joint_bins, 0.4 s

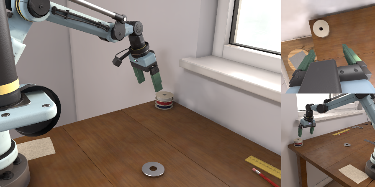R joints -13 37 110 -5 71 14, 544 114 121, 33 0 -94, 0 -100 0, 94. Camera -19 -634 462, 53 76 -38, 82 -57 1

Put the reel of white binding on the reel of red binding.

128 108 134 128 128 128 255
